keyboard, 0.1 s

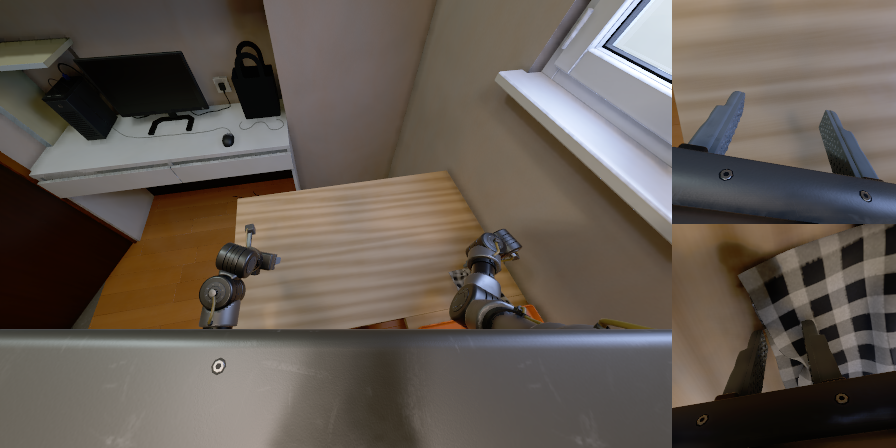R 520 831 307, 1 100 -4, 19 -4 -98, 33. L -233 699 301, 3 91 42, 98 5 -17, 70. Base. Head 0 58. Camera 845, 0 85 53, 100 0 0

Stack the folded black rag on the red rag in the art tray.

R> s1 x4
